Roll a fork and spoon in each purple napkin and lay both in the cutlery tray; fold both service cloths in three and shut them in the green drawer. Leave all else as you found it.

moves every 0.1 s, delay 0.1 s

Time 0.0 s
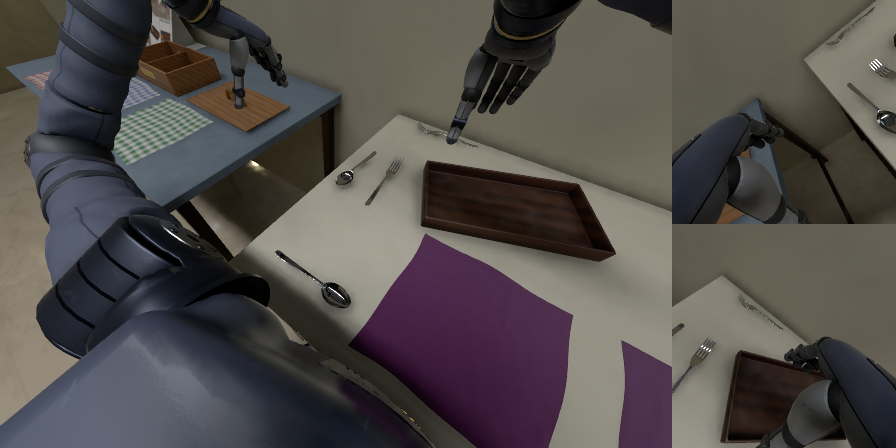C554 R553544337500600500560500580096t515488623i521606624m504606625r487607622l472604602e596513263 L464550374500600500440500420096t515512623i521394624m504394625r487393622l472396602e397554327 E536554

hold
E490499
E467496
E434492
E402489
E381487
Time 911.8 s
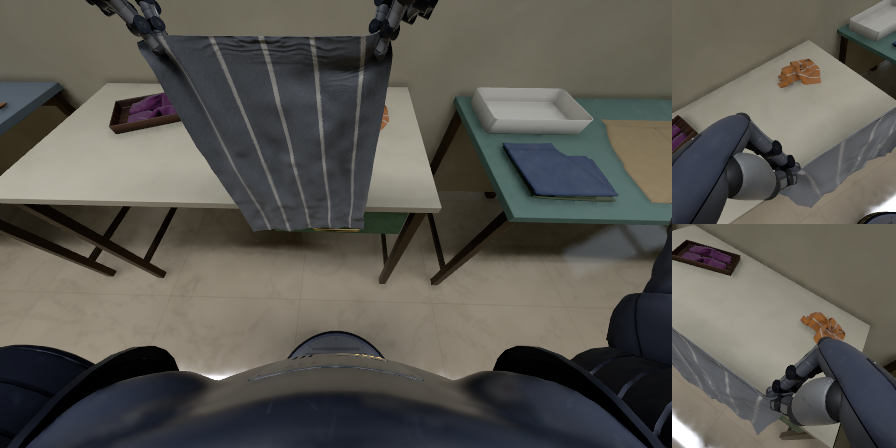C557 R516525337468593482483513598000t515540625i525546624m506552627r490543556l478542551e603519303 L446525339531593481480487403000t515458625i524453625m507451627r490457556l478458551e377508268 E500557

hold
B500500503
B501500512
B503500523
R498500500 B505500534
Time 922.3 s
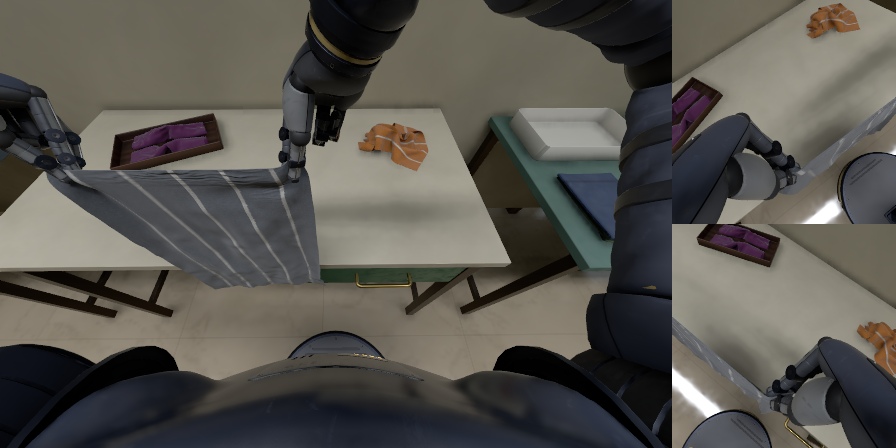C557 R489546305476591465476529592000t515540625i525546624m506551627r490543556l478542551e584517312 L419546305526591466479471407000t514458625i524453625m507450627r490457556l478458551e363542246 E500557

hold
R500500500
hold
hold
hold
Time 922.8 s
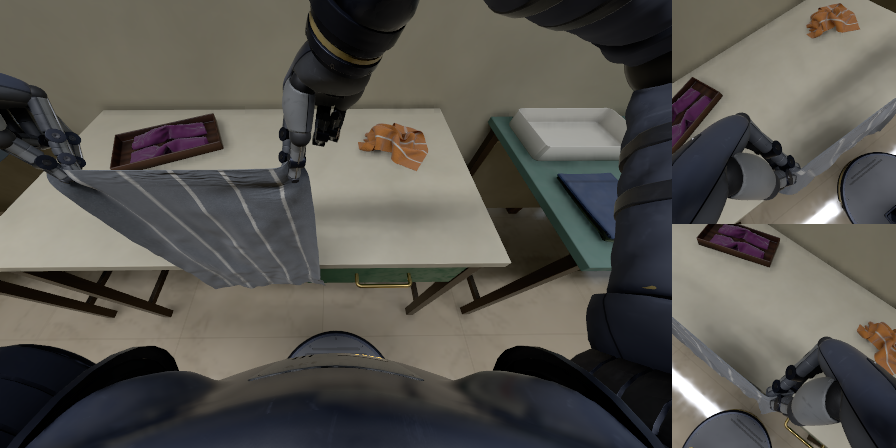C557 R489547305476591465476529592000t515540625i525546624m506551627r490543556l478542551e584517312 L419546305526591466479471407000t514458625i524453625m507450627r490457556l478458551e363542246 E500557

hold
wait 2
R500505514 L500505514500500501500
R499509527501500499500 L500510528
R500512533 L500512534501500501500
R500513533501500499500 L499512533502499501500
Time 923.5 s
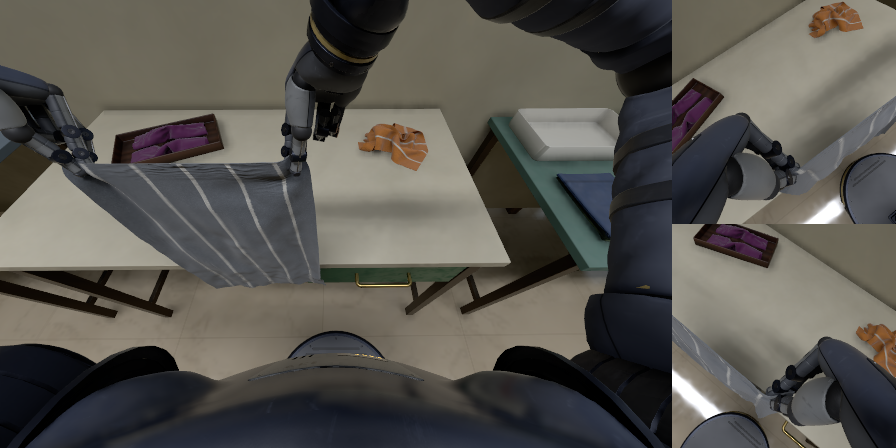C557 R488548311477591466476529593000t515540625i525546624m506551627r490543556l478542551e584519314 L419548311525591466479471407000t514458625i524453625m507450627r490457556l478458551e363540249 E500557

R499512531502501499500e500506502 L499512530502499501500
R499512528 L499512528e503488511
R499512528 L499512528502500501500
R499513529502500499500 L500512529
R500514529 L500514529501499501500
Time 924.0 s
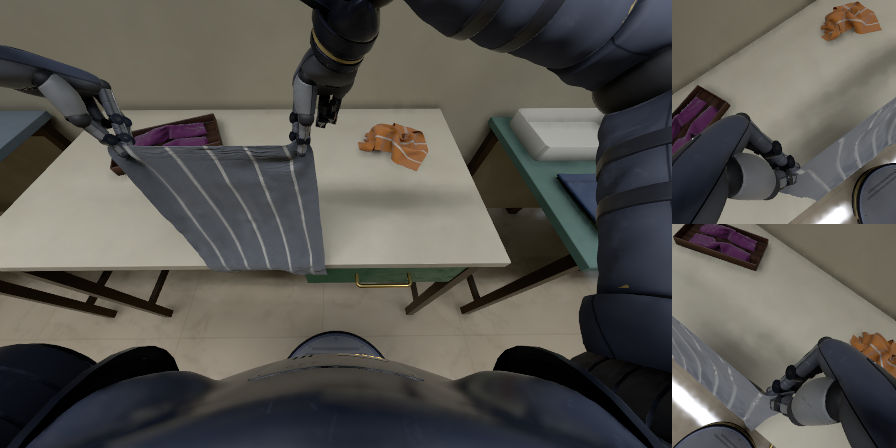C557 R488556329478592467477528593000t515540625i525546624m506551627r490543556l478542551e584524315 L419555328523592469480473406000t514458625i524453625m507450627r490457556l478458551e365534256 E500557

R500514528502501499500 L499514528502499501500
R499514526 L499514526502500501500
R499514525 L500514525502500501500
R499515525501500499500 L500515525
R499515526 L499515526501500502500e508492518
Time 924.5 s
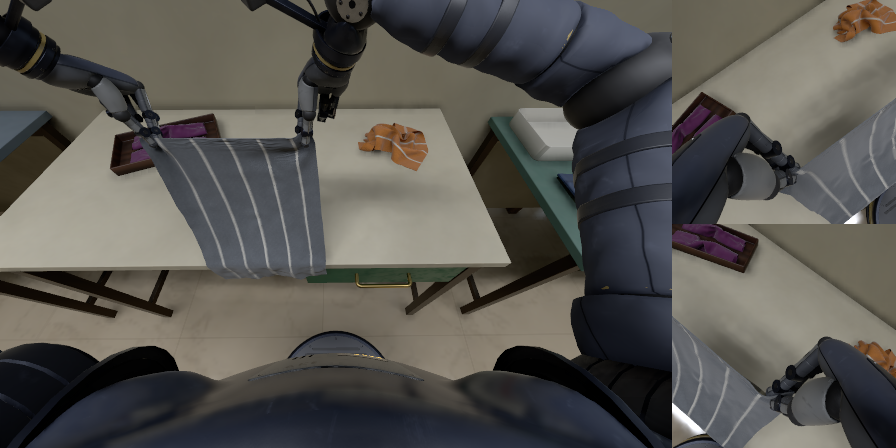C557 R488564344479593469478526594000t515540625i525546624m506551627r490543556l478542551e581530318 L418563343522593471481475405000t514458625i524453625m507450627r490457556l478458551e368530265 E500557

R499516526501501499500 L499516525e508492517
R500516525 L500516524
R500517523501500499500 L500517524500499501500
R499518523 L500517524
R499517524500500499500 L500518524501500501500
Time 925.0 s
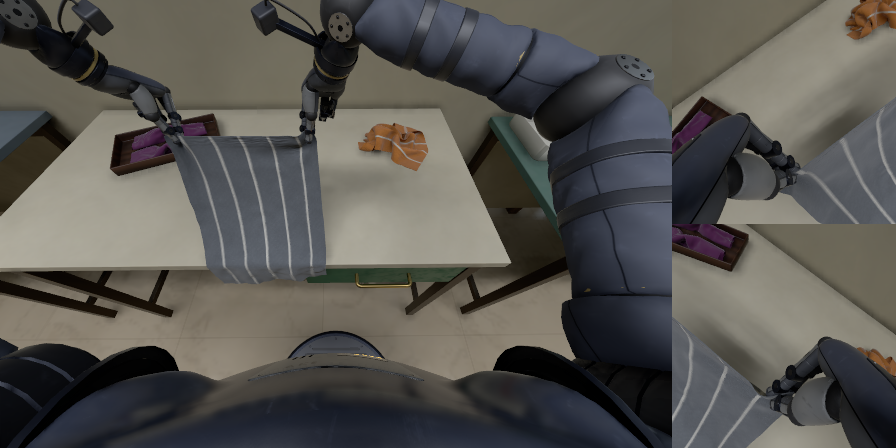C557 R488573358481594470478525594000t515540625i525546624m506551627r490543556l478542551e577535320 L418573358520594471482474405000t514458625i524453625m507450627r490457556l478458551e372527275 E500557

R500518523500500499500e490507503 L499518523501500502500
R500518522501500499500e491504502 L499518522
R499518521501500499500e488508503 L500518521
R499518520e488510503 L500518520501500501500
R499518519501501499500 L500518520501500502500
